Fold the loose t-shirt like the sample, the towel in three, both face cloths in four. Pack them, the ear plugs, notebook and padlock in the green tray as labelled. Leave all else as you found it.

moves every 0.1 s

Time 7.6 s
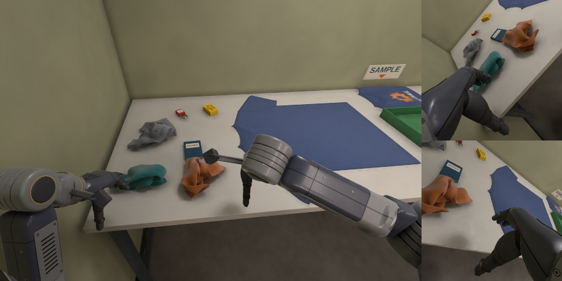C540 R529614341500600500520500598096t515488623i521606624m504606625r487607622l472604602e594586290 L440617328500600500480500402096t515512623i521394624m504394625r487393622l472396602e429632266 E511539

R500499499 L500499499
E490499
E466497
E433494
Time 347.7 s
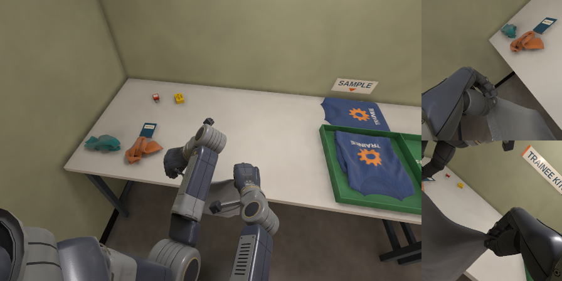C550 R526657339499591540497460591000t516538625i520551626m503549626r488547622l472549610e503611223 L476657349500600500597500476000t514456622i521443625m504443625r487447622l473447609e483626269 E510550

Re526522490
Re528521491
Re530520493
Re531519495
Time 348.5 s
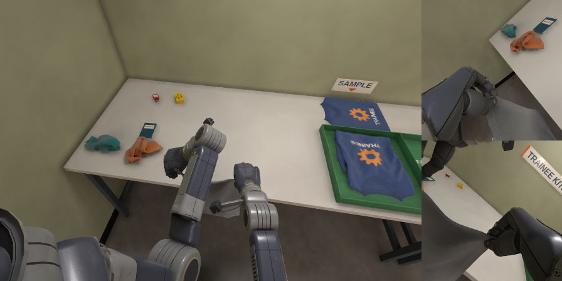C550 R526657340499591540497460591000t515538625i520551626m503549626r488547622l472549610e530628217 L476657349500600500597500476000t514456622i521443625m504443625r487447622l473447609e483626269 E510550

Re538512504
Re537510506
Re534508507
Re527506507
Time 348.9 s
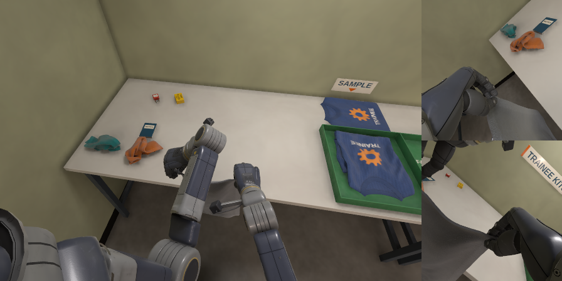C550 R526657340498591541497459591000t515538625i520551626m503549626r488547622l472549610e545632219 L476657349500600500597500476000t514456622i521443625m504443625r487447622l473447609e483626269 E510550

hold
hold
hold
hold
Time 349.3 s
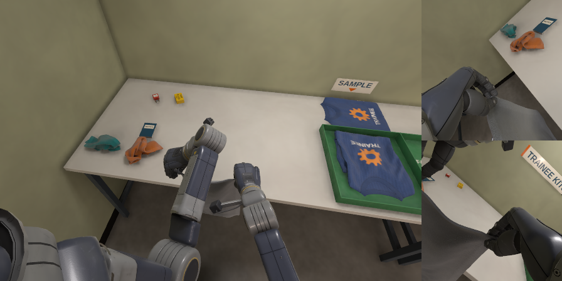C550 R526657340498591540497460591000t515538625i520551626m503549626r488547622l472549610e548633220 L476657349500600500597500476000t514456622i521443625m504443625r487447622l473447609e483626269 E510550

hold
R500502499e503503501 L499502499
R500508499e503509501 L499509499e501508500
R500516499e501516501 L500517499e501516500
R499522499e500520500 L500522499e500520500
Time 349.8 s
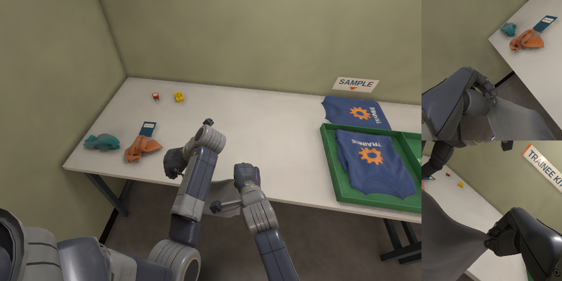C550 R526658340498591540497460591000t515538625i520551626m503549626r488547622l472549610e549633220 L476658349500600500597500476000t514456622i521443625m504443625r487447622l473447609e483626269 E510550

R499525499e500520499 L500525499e499521500
R500522498e500520500 L500522499e500520500
R500520498e501520500 L500519499e501520500
R500518499e501520501 L500517499e501520501
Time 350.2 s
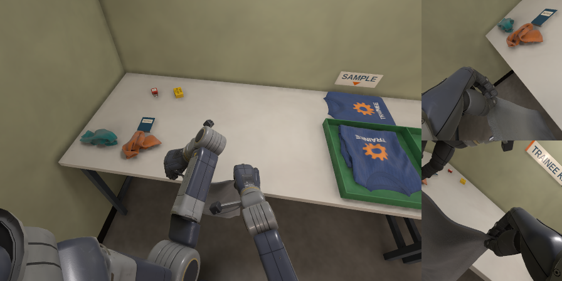C550 R526659339498591540497460591000t515538625i520551626m503549626r488547622l472549610e548633220 L476659349500600500597500476000t514456622i521443625m504443625r487447622l473447609e483626268 E510550

R500518499e501521502 L500518499e501520501
R500519499e502521501 L499519499e501520501
R500519499e502521501 L499519499e501520501
R500514499e503521502 L500514499e501519502
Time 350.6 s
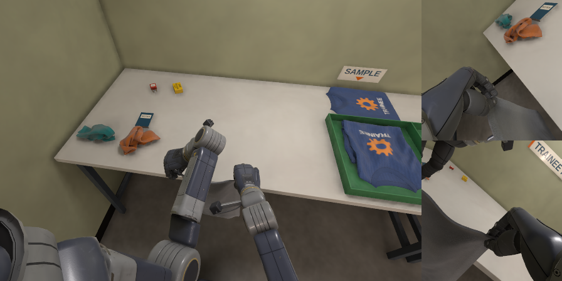C550 R526659340498591540497460591000t515538625i520551626m503549626r488547622l472549610e548633220 L476658349500600500597500476000t514456622i521443625m504443625r487447622l473447609e483626269 E510550

R500506499e502514502 L500506499e502512502
Re501504501
hold
hold
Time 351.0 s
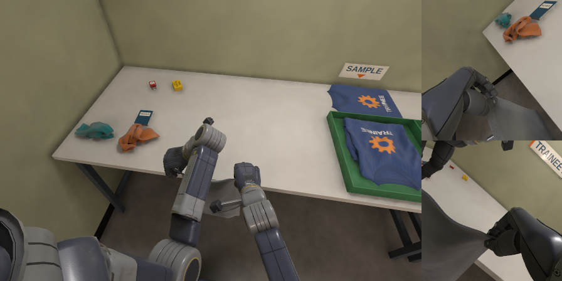C550 R526657340498591540497460591000t515538625i520551626m503549626r488547622l472549610e549633220 L476657349500600500597500476000t514456622i521443625m504443625r487447622l473447609e483626269 E510550

hold
L500500499
hold
R500501500 L500501500
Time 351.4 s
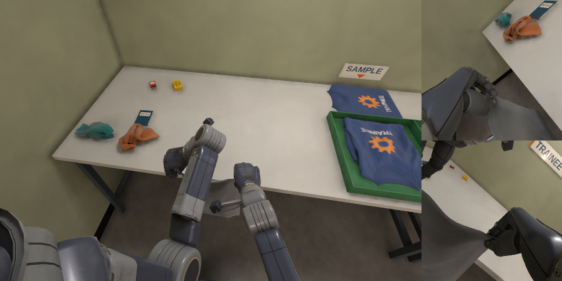C550 R526657340498591540497460591000t515538625i520551626m503549626r488547622l472549610e549633220 L476657349500600500597500476000t514456622i521443625m504443625r487447622l473447609e483626269 E510550

R500506501 L500506501
R500511504498501500500 L500512503
R501517507497501500500 L499517506
R502521509497501499500 L499521508501501499500
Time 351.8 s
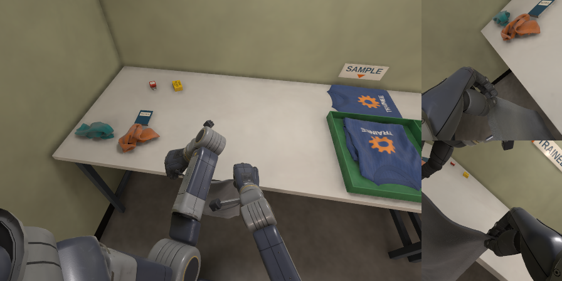C550 R527662342499592538498462592000t515538625i520551626m503549626r488547622l472549610e553634224 L476662351500600500597500476000t514456622i521443625m504443625r487447622l473447609e483626270 E510550

R502522509497501500500 L500522508
R502522508497501500500 L500522507500501500500
R501522508497501500500 L500522508500502500500
R501519507497501500500 L500520507
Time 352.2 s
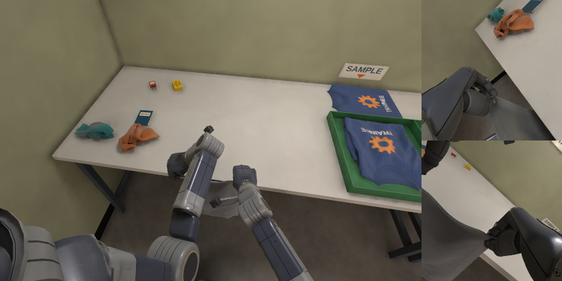C550 R527672346500594534499466594000t515538625i520551626m503549626r488547622l472549610e562634233 L476672355500600500596499474000t514456622i521443625m504443625r487447622l473447609e482626271 E510550

R501515506497501500500 L499515505
R501510504 L500510503
hold
hold
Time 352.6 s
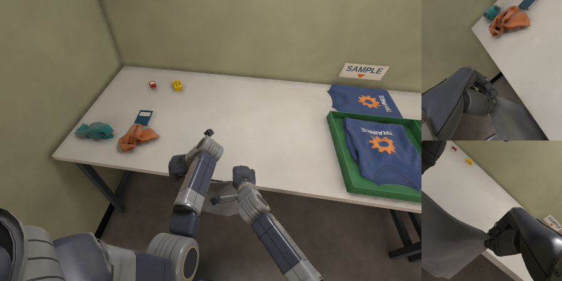C550 R528677348500595531500469595000t515538625i520551626m503549626r488547622l472549610e566633237 L476677357501600500596499473000t514456622i521443625m504443625r487447622l473447609e482625272 E510550

hold
hold
hold
R500500499
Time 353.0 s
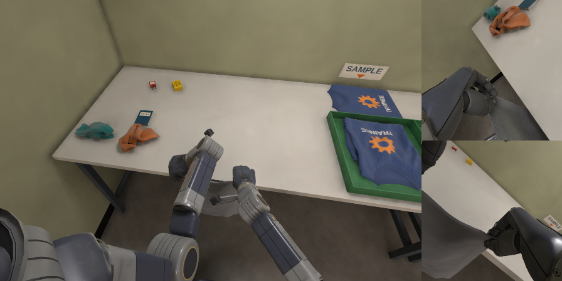C550 R528677348500595531500469595000t515538625i520551626m503549626r488547622l472549610e566633238 L476677357501600500596499473000t514456622i521443625m504443625r487447622l473447609e482625273 E510550

hold
B500498500
B500492500
B500482500
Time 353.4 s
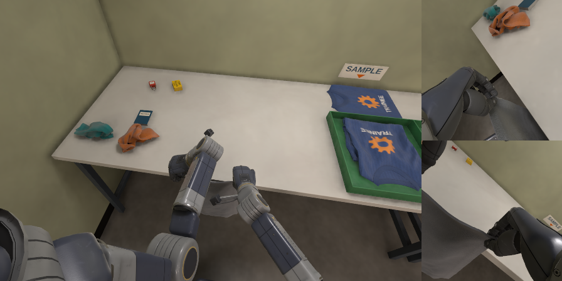C550 R528677348500595531500469595000t515538625i520551626m503549626r488547622l472549610e567633237 L477677357501600500596499473000t514456622i521443625m504443625r487447622l473447609e483625272 E510550

L502499499 B500472500
B500463501
B500455501
B500448500
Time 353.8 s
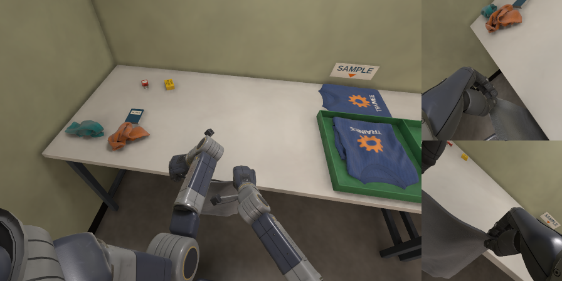C550 R528677348500595531500469595000t515538625i520551626m503549626r488547622l472549610e567633237 L477677357501600500596499473000t514456622i521443625m504443625r487447622l473447609e483625272 E510550

B500443500
B501440501
B501438501
B500436501
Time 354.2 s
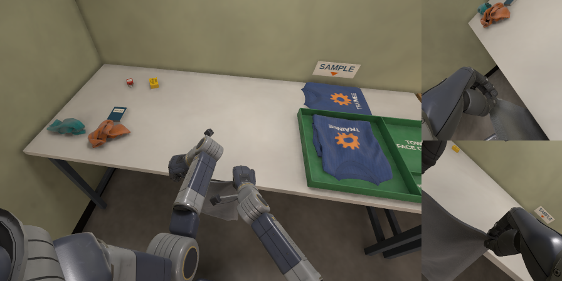C550 R528677348500595531500469595000t515538625i520551626m503549626r488547622l472549610e566633238 L476677357501600500596499473000t514456622i521443625m504443625r487447622l473447609e482625273 E510550

B500437500
L500499498 B500440500
B500444501
B500450501
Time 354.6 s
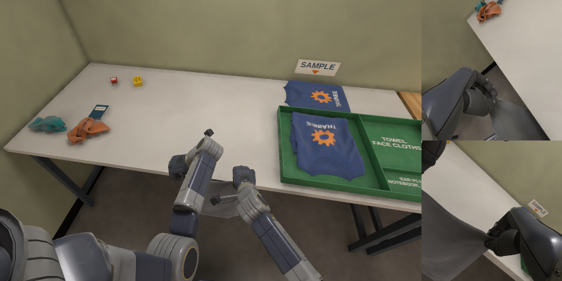C550 R527677348500595531500469595000t515538625i520551626m503549626r488547622l472549610e565633238 L476677357500600500596500473000t514456622i521443625m504443625r487447622l473447609e481625273 E510550

B501457500
B501465500
B500473501
B500483500
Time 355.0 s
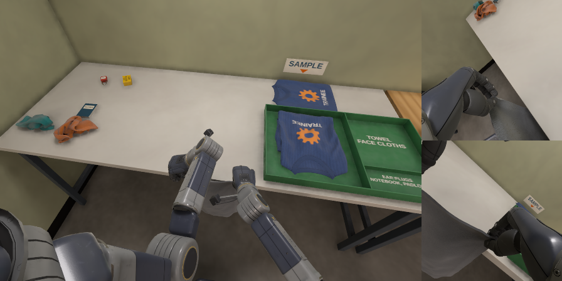C550 R527677348499595531500469595000t515538625i520551626m503549626r488547622l472549610e565633238 L475677357500600500596500473000t514456622i521443625m504443625r487447622l473447609e481625273 E510550

B500493500
B503499500
B510500500
B519500500
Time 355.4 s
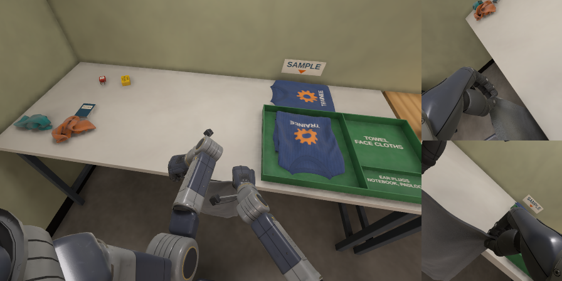C550 R528677348500595531500469595000t515538625i520551626m503549626r488547622l472549610e567633239 L476677358501600500596499473000t514456622i521443625m504443625r487447622l473447609e483625274 E510550

B527500500
B534500500
B540500500
B545500501
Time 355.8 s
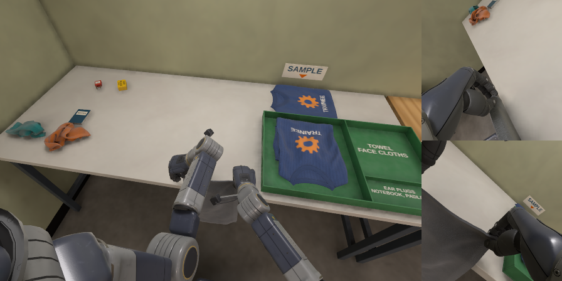C550 R528677348500595531500469595000t515538625i520551626m503549626r488547622l472549610e566633238 L476677357501600500596499473000t514456622i521443625m504443625r487447622l473447609e482625273 E510550

B549500501
B553500500
B555500500
B556500500
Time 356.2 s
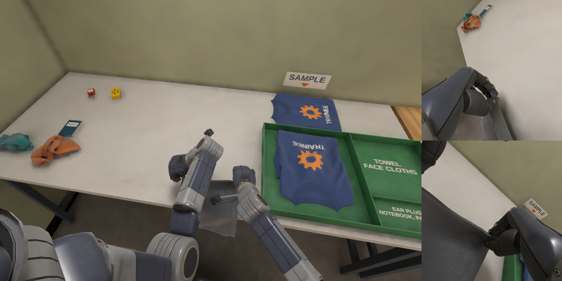C550 R528677348500595531500469595000t515538625i520551626m503549626r488547622l472549610e567633238 L476677357501600500596499473000t514456622i521443625m504443625r487447622l473447609e483625273 E510550

B556500500
B555500500
B553500501
B549500501
